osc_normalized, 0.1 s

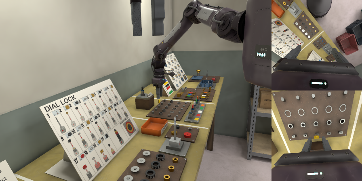R 173 -712 79, 0 0 -100, 69 72 0, 36. L 513 -7 475, 0 0 -100, 0 100 0, 110. Base. Camera 673 413 471, -28 -92 -27, -95 31 -6

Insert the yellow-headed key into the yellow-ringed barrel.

[0.000, 0.000, 0.000, 0.000, 0.000, 0.000, 0.35, -0.002, 0.002, 0.002, 0.000, 0.000, 0.000, -1.00, 0.000, 0.000, 0.000]
